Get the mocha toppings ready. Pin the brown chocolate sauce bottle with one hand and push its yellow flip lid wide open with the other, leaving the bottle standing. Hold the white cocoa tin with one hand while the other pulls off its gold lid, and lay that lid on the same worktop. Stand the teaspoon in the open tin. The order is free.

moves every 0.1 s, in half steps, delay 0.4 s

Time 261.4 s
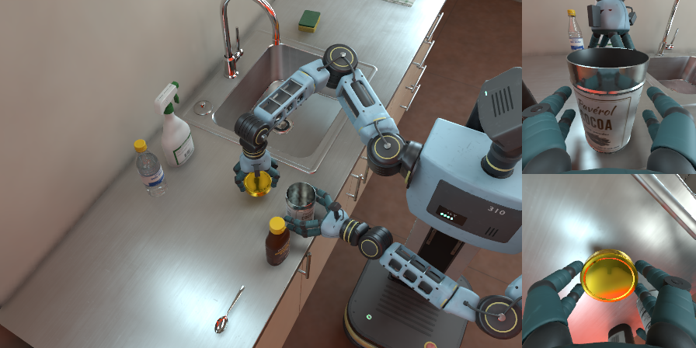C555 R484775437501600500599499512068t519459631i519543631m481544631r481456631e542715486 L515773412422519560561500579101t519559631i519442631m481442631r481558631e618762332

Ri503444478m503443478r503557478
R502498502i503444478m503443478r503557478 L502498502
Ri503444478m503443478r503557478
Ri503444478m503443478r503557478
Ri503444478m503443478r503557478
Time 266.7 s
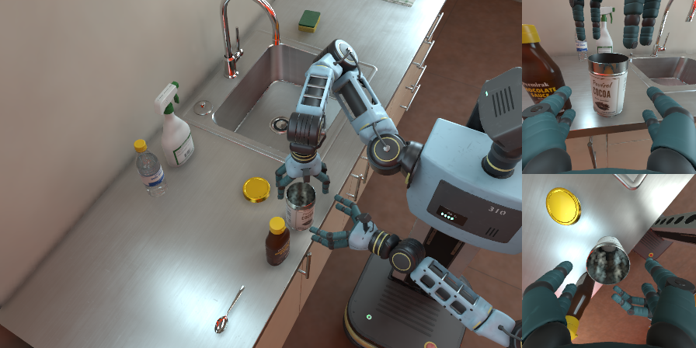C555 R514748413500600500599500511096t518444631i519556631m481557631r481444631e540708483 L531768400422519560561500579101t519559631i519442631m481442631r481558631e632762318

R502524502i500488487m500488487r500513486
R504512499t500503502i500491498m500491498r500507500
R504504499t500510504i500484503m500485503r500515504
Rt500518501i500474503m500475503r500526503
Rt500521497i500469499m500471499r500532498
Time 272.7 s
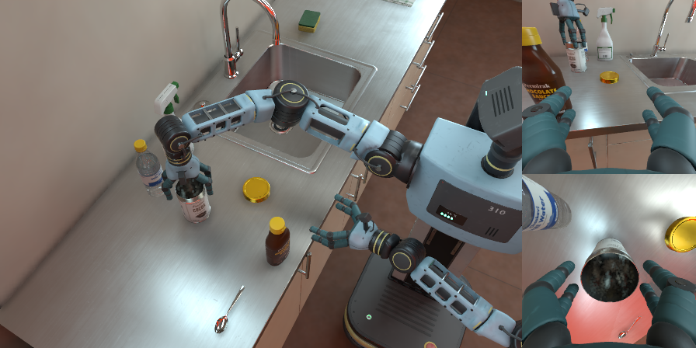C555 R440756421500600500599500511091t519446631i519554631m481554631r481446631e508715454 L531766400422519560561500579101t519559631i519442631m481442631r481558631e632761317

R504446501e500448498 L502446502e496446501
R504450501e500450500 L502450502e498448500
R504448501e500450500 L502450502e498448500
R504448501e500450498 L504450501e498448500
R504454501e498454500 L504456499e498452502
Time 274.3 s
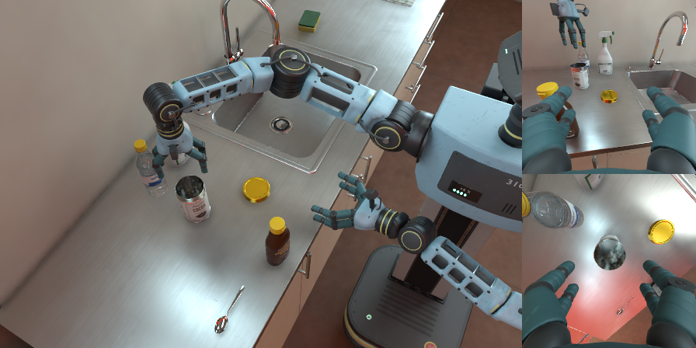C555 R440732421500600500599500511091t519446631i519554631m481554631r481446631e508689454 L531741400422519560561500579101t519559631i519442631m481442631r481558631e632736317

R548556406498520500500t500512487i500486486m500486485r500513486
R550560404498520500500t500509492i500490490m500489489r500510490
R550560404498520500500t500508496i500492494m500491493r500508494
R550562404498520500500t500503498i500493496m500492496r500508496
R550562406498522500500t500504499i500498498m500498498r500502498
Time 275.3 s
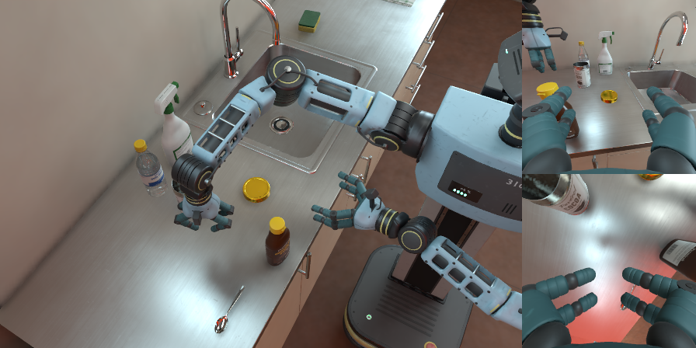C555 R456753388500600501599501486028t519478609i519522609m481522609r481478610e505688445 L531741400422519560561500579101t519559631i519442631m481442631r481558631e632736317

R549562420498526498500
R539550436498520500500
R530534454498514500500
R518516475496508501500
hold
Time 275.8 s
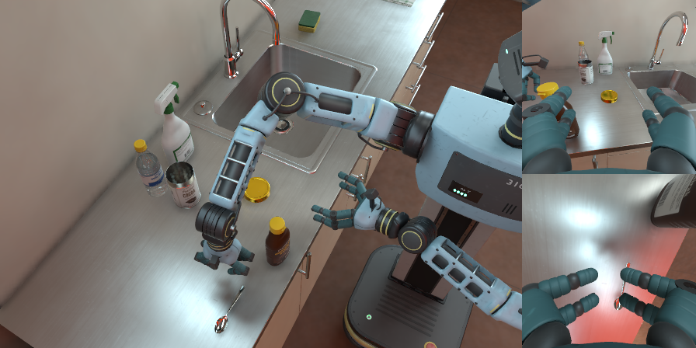C555 R467769367500600501594501466024t519480609i519520609m481520609r481480609e503684428 L531741400422519560561500579101t519559631i519442631m481442631r481558631e632736317

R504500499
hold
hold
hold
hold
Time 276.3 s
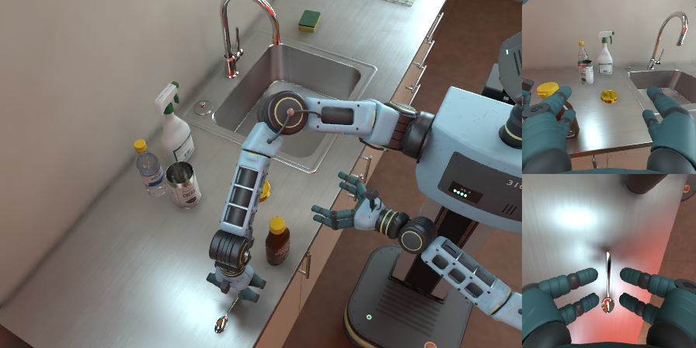C555 R472777358500600500590500456024t519480609i519520609m481520609r481480609e503685418 L531741400422519560561500579101t519559631i519442631m481442631r481558631e632736318

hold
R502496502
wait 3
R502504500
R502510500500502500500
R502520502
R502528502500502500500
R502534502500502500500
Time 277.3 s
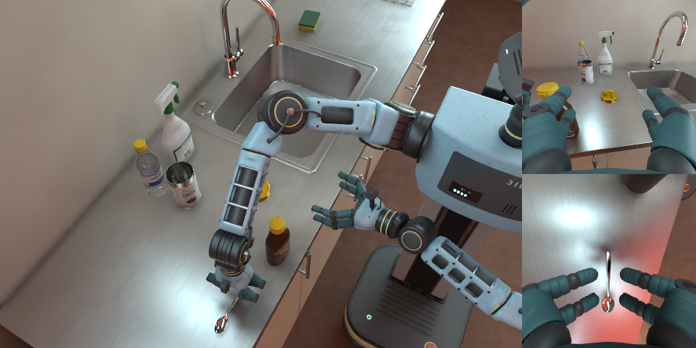C555 R472777358500600500590500456024t519480609i519520609m481520609r481480609e503685418 L531741400422519560561500579101t519559631i519442631m481442631r481558631e632736317

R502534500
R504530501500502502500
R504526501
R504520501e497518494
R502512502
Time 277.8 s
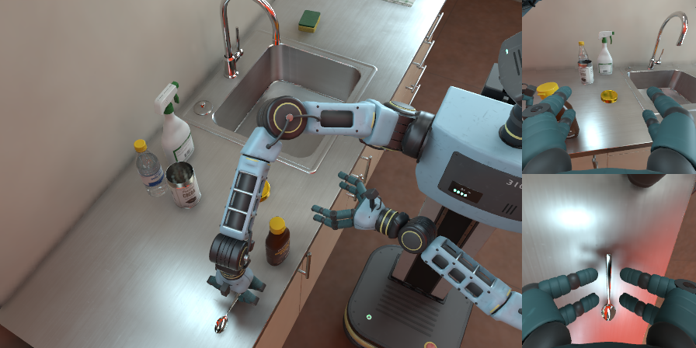C555 R472782358500600500589500455024t519480609i519520609m481520609r481480609e503687416 L531741400422519560561500579101t519559631i519442631m481442631r481558631e632736317

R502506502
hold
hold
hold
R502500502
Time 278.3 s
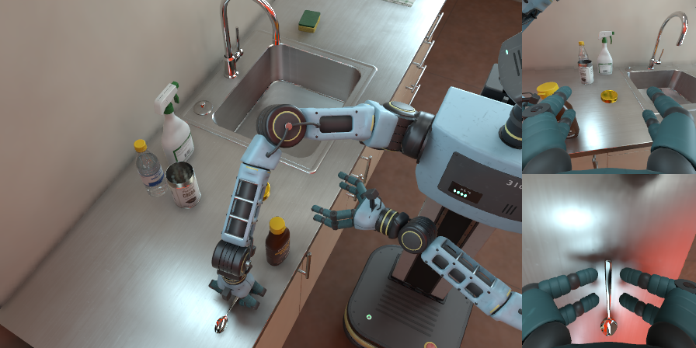C555 R472788358499600500589500454024t519480609i519520609m481520609r481480609e502690414 L531741400422519560561500579101t519559631i519442631m481442631r481558631e632736317

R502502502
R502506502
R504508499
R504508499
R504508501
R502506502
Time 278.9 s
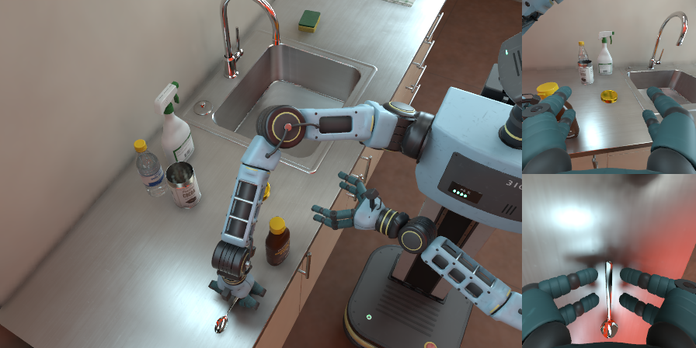C555 R472789358499600500589500454024t519480609i519520609m481520609r481480609e502690414 L531741400422519560561500579101t519559631i519442631m481442631r481558631e632736317

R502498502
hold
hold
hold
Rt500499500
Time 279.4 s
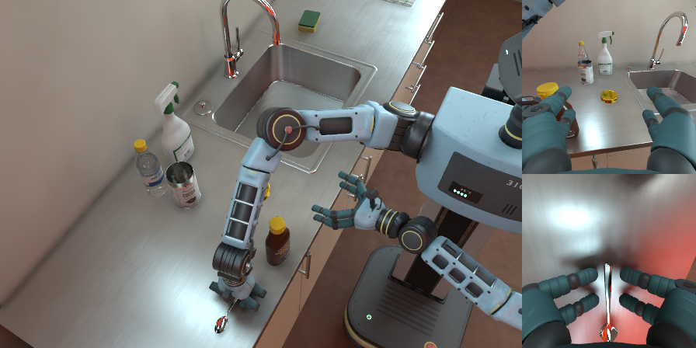C555 R472790357499600500589501454023t519480609i519520609m481520609r481480609e502691413 L531741400422519560561500579101t519559631i519442631m481442631r481558631e632736317

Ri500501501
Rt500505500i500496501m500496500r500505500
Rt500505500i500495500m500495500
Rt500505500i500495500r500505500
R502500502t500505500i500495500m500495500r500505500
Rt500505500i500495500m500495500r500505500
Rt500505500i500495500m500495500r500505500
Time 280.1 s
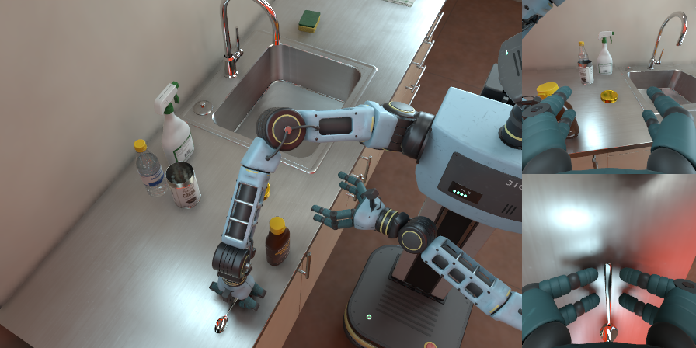C555 R472790357499600500589500454020t519482609i519518609m481519609r481482609e502691413 L531741400422519560561500579101t519559631i519442631m481442631r481558631e632736317

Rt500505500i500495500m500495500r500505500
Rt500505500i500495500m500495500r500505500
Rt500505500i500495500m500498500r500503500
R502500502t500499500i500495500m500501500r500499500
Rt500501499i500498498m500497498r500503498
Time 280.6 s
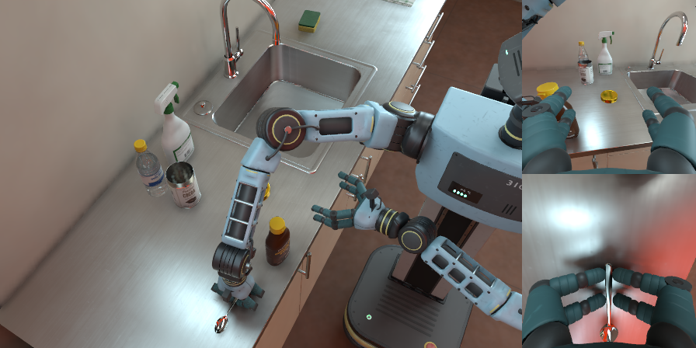C555 R472790357499600500589500454005t519490609i519511609m481512609r481489609e502691413 L531741400422519560561500579101t519559631i519442631m481442631r481558631e632736317

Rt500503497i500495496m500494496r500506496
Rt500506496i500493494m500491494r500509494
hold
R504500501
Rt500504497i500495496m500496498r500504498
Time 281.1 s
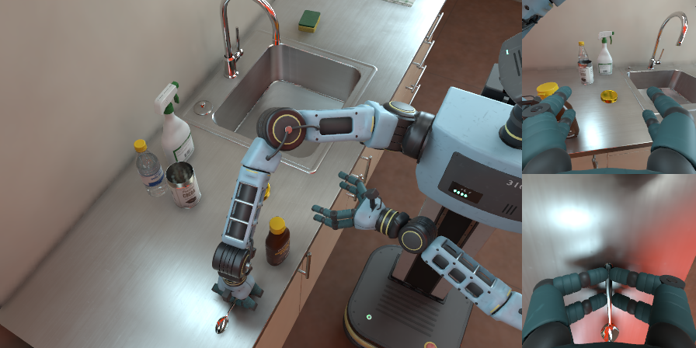C555 R472790357499600500589500454000t519492609i519508609m481510609r481491609e502691413 L531741400422519560561500579101t519559631i519442631m481442631r481558631e632736317

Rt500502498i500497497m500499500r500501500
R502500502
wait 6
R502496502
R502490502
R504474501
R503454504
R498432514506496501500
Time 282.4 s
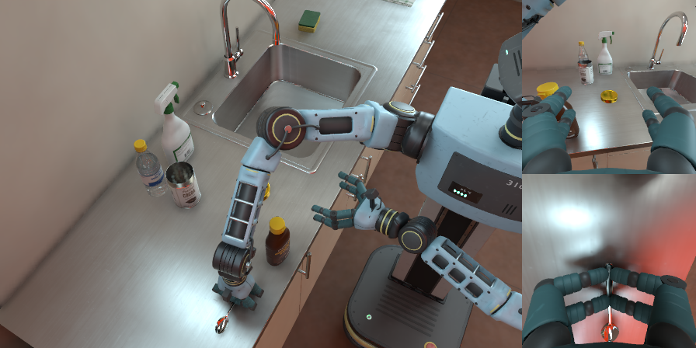C555 R472790357499600499589500454000t519492609i519508609m481507606r481494606e502691414 L531741400422519560561500579101t519559631i519442631m481442631r481558631e632736317

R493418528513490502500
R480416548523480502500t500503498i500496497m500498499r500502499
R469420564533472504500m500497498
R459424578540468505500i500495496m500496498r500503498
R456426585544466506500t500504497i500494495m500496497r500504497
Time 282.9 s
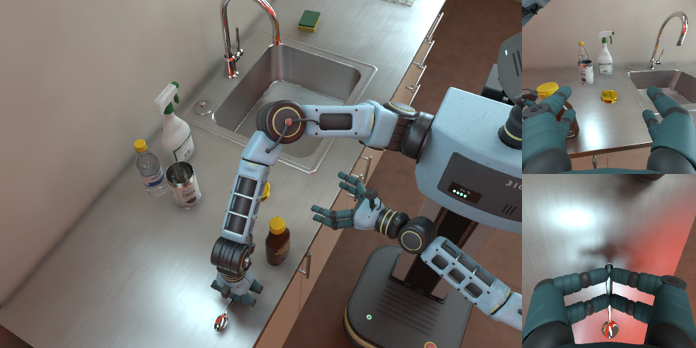C555 R472783358499600500589501455000t519493608i519508609m481508607r481493607e503688416 L531741400422519560561500579101t519559631i519442631m481442631r481558631e632736317

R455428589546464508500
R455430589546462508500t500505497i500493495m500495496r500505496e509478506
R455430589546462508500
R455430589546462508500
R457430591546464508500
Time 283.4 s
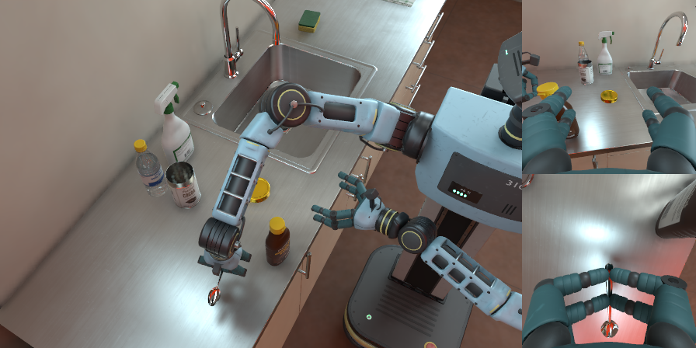C555 R464766373494597523596512475000t519493608i519508609m481507607r481494607e505680420 L531741400422519560561500579101t519559631i519442631m481442631r481558631e632736317

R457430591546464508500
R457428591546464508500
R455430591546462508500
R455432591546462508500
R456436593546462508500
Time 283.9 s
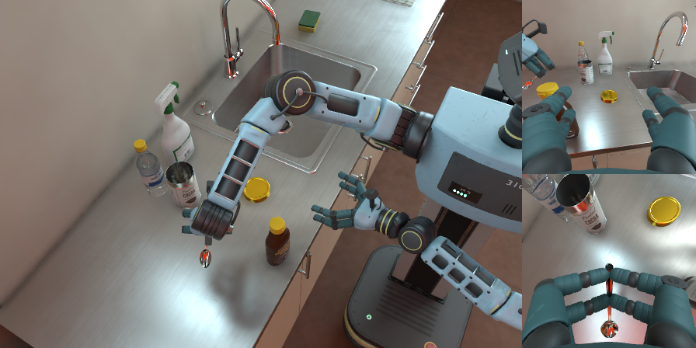C555 R453750393478584549598520509000t519493609i519509609m481507607r481494607e507675424 L531741400422519560561500579101t519559631i519442631m481442631r481558631e632736317

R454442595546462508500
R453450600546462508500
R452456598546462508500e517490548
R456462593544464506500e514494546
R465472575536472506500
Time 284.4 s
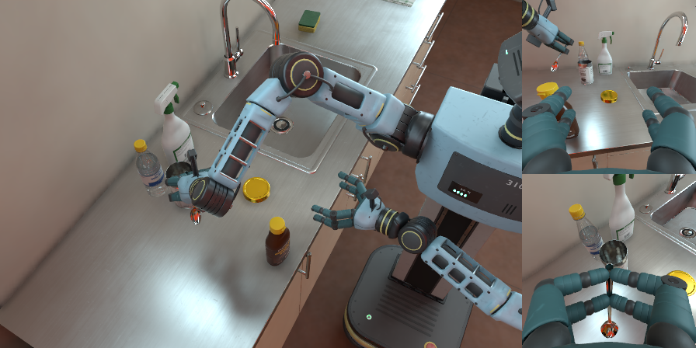C555 R442735414457563565589517543000t519493609i519509609m481507607r481494607e511668431 L531741400422519560561500579101t519559631i519442631m481442631r481558631e632736317

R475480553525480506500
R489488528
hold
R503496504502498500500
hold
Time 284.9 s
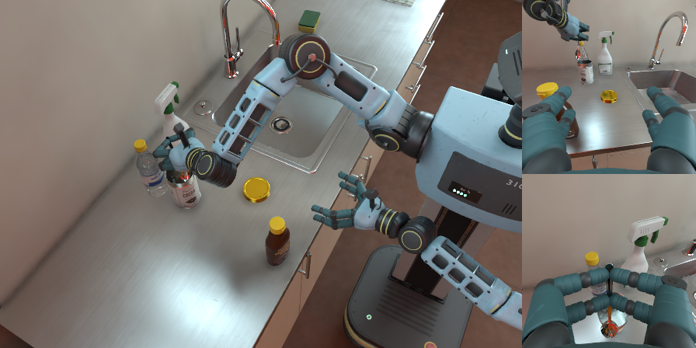C555 R431726434436539567573503568000t519493609i519509609m481507607r481494607e516664440 L531741400422519560561500579101t519559631i519442631m481442631r481558631e632736317

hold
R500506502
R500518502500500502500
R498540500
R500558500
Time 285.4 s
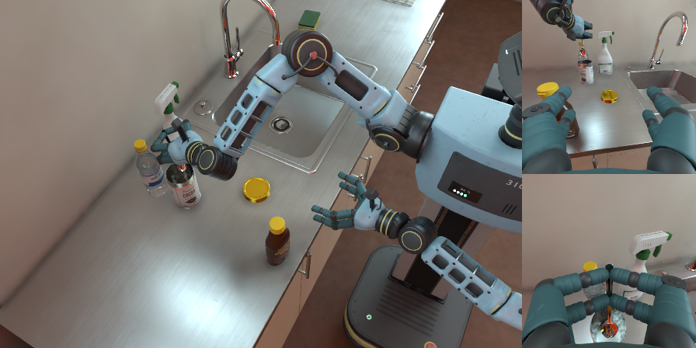C555 R429724438433534566570499572000t519493609i519509609m481507607r481494607e517663441 L531741400422519560561500579101t519559631i519442631m481442631r481558631e632736317

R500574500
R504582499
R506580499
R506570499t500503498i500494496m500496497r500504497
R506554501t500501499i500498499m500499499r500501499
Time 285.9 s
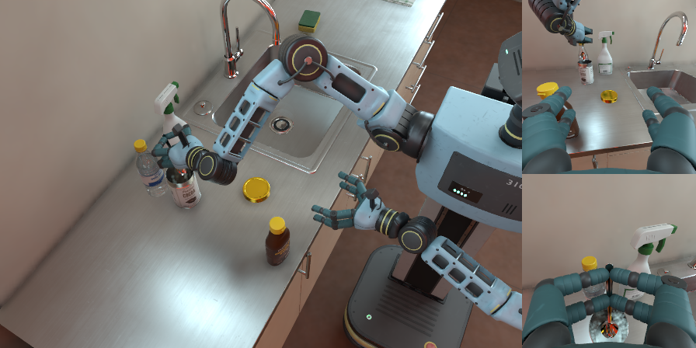C555 R428731438432533566570499572000t519493609i519509609m481507607r481494607e514667440 L531741400422519560561500579101t519559631i519442631m481442631r481558631e632736317

R506538501t500499500i500501500m500501500r500499500
R504522499t500497500i500504500m500503500r500497500
R504512499t500494500i500506500m500506500r500494500
Rt500486500i500514500m500514501r500485501
Rt500487500
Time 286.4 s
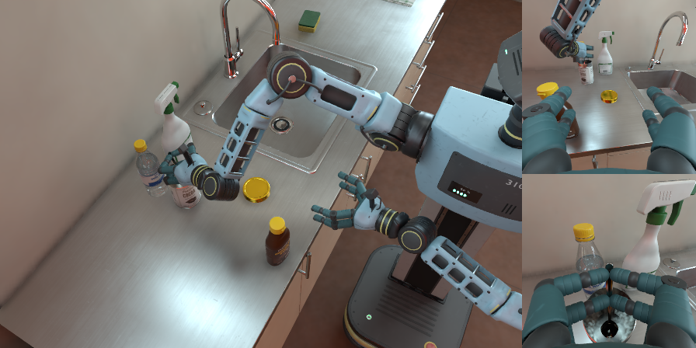C555 R428748438432533566570499572000t519493609i519509609m481507607r481494607e508677438 L531741400422519560561500579101t519559631i519442631m481442631r481558631e632736317

Rr500490501
hold
Rm500502500
hold
hold
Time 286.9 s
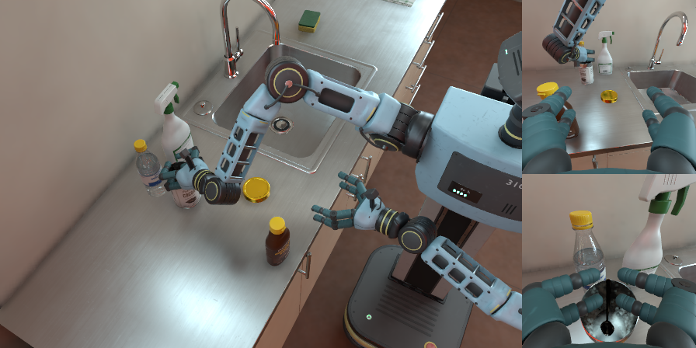C555 R428751437432533566570499572023t519480609i519519609m481518608r481482608e506679438 L531741400422519560561500579101t519559631i519442631m481442631r481558631e632736317

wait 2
R506486499t500493506i500507506m500508506r500492506
R511472494t500496503i500504503m500504503r500495503
R522452484t500487510i500514510m500514510r500486510
R532440474
R542438464
R547444457t500497502
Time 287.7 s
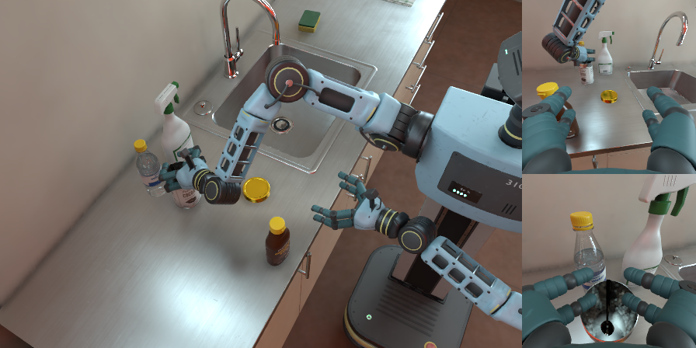C555 R429750437432533566569499572036t519473612i519526611m481526611r481475611e507678438 L531741400422519560561500579101t519559631i519442631m481442631r481558631e632736317

R544458462m500502501r500498501
R534470472
R520484484
hold
hold
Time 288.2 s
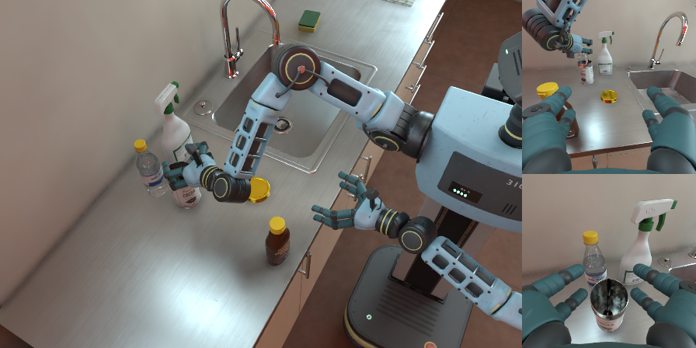C555 R436738430432533565569500572059t519462620i519538620m481537620r481463620e511670438 L531741400422519560561500579101t519559631i519442631m481442631r481558631e632736317

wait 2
Rt500496504i500504504m500504504r500496504
Rt500487509i500513509m500513509r500487509
Rt500480510i500519511m500520511r500481511
Rt500480507i500522508m500523508r500478508
Ri500517503m500517503r500483503
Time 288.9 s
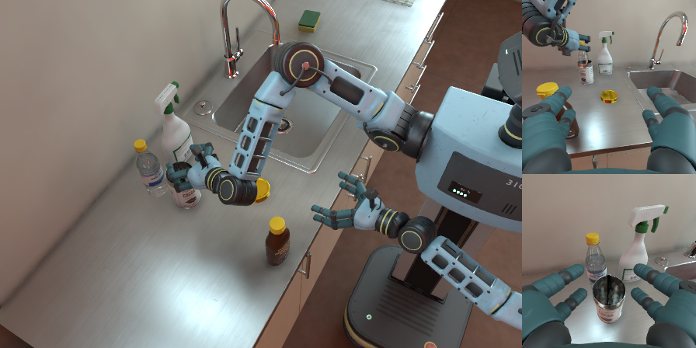C555 R439736427432533566569499572060t519462620i519538620m481538620r481462620e513668437 L531741400422519560561500579101t519559631i519442631m481442631r481558631e632736317

Rt500492500
hold
hold
R502498498497496496500t500505500i500493500m500494500r500507500 L504498497504500497500t500494500i500506500m500506500r500493500
R501498494494492491500t500512500i500487500m500487500r500513500 L503498491508500497500t500488500i500512500m500512500r500487500
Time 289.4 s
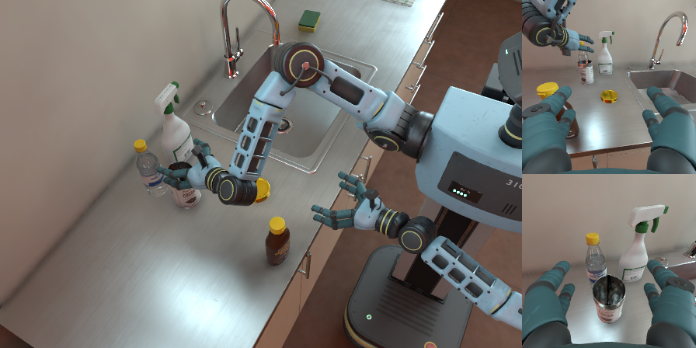C555 R439736427432533566569499572108t519438631i519562631m481563631r481438631e513668437 L531741400422519560561500579101t519559631i519442631m481442631r481558631e632736317

R500500488489486484500t500512500i500488500m500488500r500512500 L501498484515498491500t500488500i500512500m500512500r500487500
R499500482486480478500t500511500i500488500m500489500r500512500 L500498478520498488500t500488500i500512500m500512500r500488500
R498502476481476475500t500505500i500492501m500492501r500508501 L501498473524498486500t500488500i500512500m500512500r500488500
R497502472481472473500t500520500i500469499m500469499r500531499 L501498471528498485500t500488500i500512500m500512500r500488500
R497500470479468475500t500505500i500493500m500493500r500507500 L501500471527498483500t500488500i500512500m500512500r500488500
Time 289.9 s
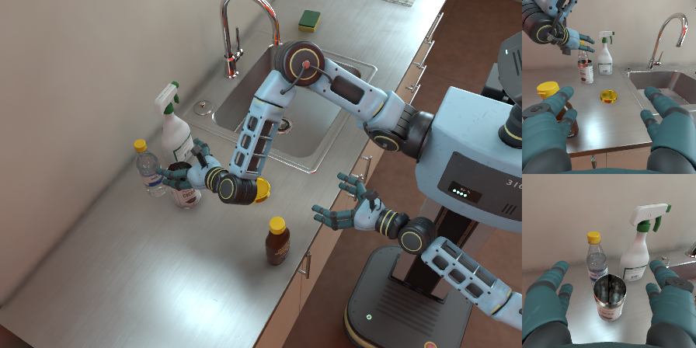C555 R439736426432536564568499573104t519440631i519560631m481561631r481440631e513667438 L531741400422519560561498579090t519553631i519447631m481447631r481553631e632735317

R497500470480466477500t500520498i500471496m500471496r500529496 L501500471527498483500t500495499
R496498468478464481500t500492499i500513499m500512499r500487499 L501498471527498483500t500481496i500529493m500529493r500471493
R498498468479462483500t500491500 L501498471528498485500t500495499i500507499m500507499r500493499
R501498469481460485500 L499496470528498485500t500502501i500498501m500498501r500503501
R503498471482460489500 L499498470527498483500t500508502m500489502
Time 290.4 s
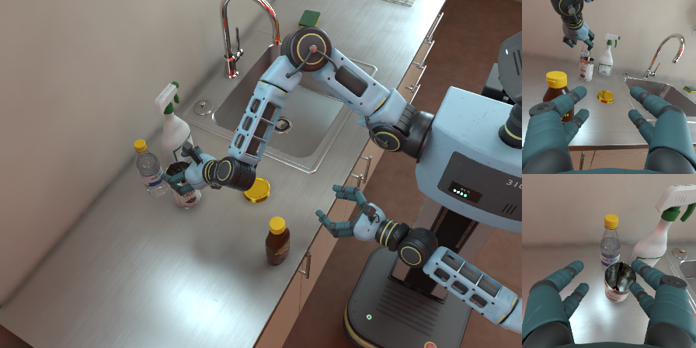C555 R438737420430556545553498585060t519460632i519535632m481536632r481465632e517665446 L531741394423516562558476578054t519534631i519464631m481464631r481535631e634732313

R505500473483458493500 L499498470527498483500
R505502473483458495500i500501500r500499500 L501498469527498483500
R508506476485456497500 L499496470527498483500
R511508480487456498500 L495498472527498483500
R515510481488456502500 L492500475527498483500
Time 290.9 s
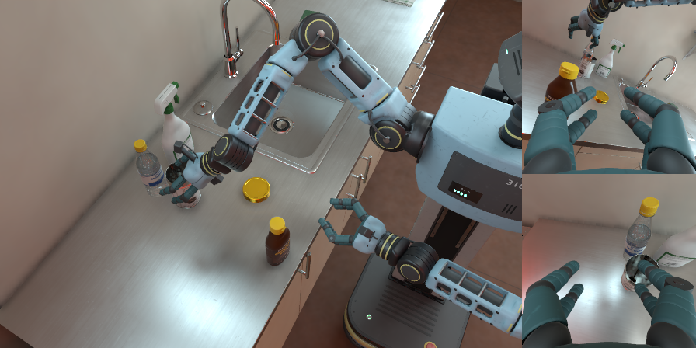C555 R437738413430570515526506596078t519452631i519547631m481546631r481453631e522665456 L530741387424512564553453571039t519529631i519473631m481473631r481527631e634720309

R517514483489456504500 L488500478527498483500
R522518486489456506500 L486500478527498483500
R525522490489456508500 L484498478527498483500
R531526492490456510500 L484498478528498485500
R536530496490458512500 L484500478528498485500
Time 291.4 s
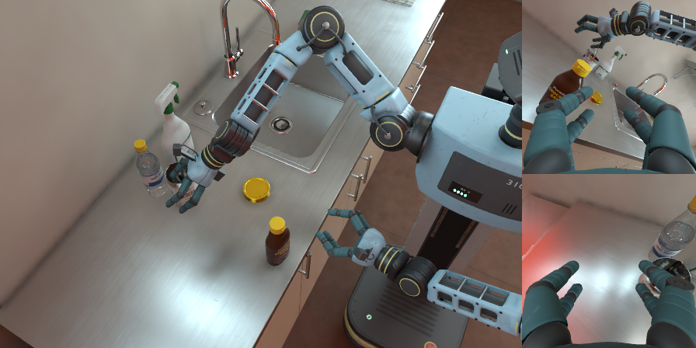C555 R438739406432571483493516598080t519452631i519548631m481548631r481452631e526667463 L529741380425508565544432559043t519530631i519471631m481470631r481530631e632707309

R542532497490458514500 L484500478527498483500
R548536498490458514500 L484500478527498483500
R555540500491458516500 L484498478527496483500
R562542503491458516500 L484500478527496483500
R570542504489460518500 L484498480527498483500
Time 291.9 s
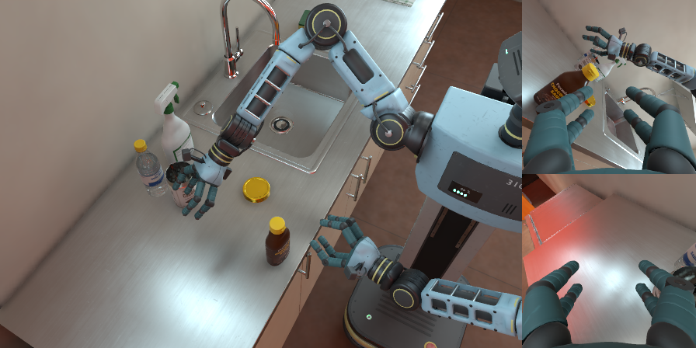C555 R443745403438565455459522588080t519452631i519548631m481548631r481452631e529668467 L524741375425503566533416542043t519530631i519471631m481470631r481530631e629704312

R578542506489460518500e505524519 L484498478528498485500
R587540509487462521500e505524517 L484500478528498485500
R594538512485462521500e507522517 L484500478527498483500
R602532514481464522500e510524521 L484500480525498483500
R609526519480466524500 L483498485524498486500
